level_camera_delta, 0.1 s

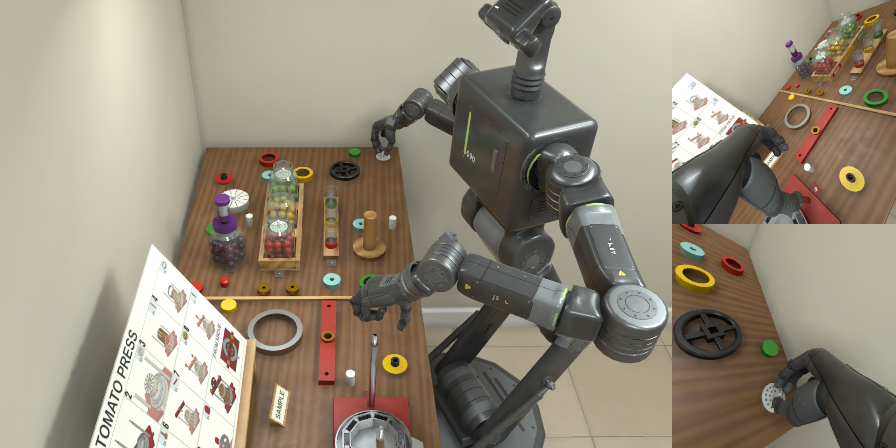R 149 1164 1800, 0 100 0, -73 0 68, 11, tips 15 34 124, 24 60 125, 7 60 125, -10 41 66, -21 39 59. L 94 984 923, 0 100 0, 91 1 -42, 60, tips 15 -9 124, 24 -85 125, 6 -85 125, -10 -40 66, -21 -39 59. Base. Camera 1191, 0 63 78, 100 0 0

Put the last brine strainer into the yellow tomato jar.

R500501500500500500493t500503500i500496500m500495500r500500500l500500500 L500500500500500500499t500500500i500499500m500500500r500500500l501500500 B500500500
